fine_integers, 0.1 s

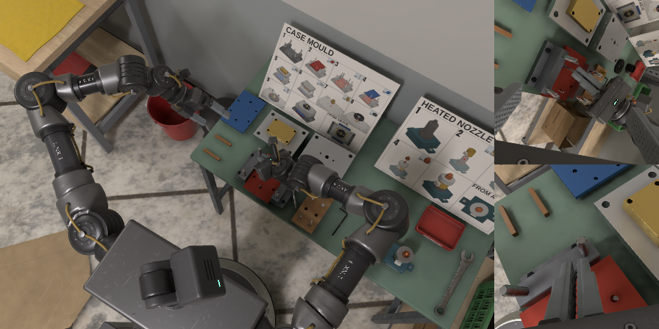R 535 61 95, 29 57 -76, 89 -45 0, 4. L 523 227 242, 18 -68 -71, 19 -68 70, 110. Base. Camera 82 -179 1347, 30 20 -93, 51 -86 -2
53521,6144,9530,-22623,-13911,-8278,430,52339,22679,24182,23419,3136,1246,11000,0,0,0

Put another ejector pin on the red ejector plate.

53452,6109,9312,-22622,-13915,-8273,0,52336,22697,24172,23415,3137,1245,11000,2,0,-1
